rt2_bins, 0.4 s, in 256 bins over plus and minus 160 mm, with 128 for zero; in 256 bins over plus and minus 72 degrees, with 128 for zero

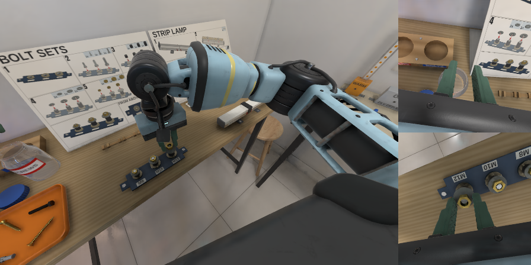R 481 -24 863, 0 0 -100, -18 98 0, 26. L 559 338 975, 74 13 -66, 17 -99 0, 25. Base. Head -20 48. Camera 225 -27 1183, 63 -23 -74, -34 -94 0

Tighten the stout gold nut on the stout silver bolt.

0 128 128 128 128 128 163 194 128 128 128 128 128 128 197 128 128 128 128 128
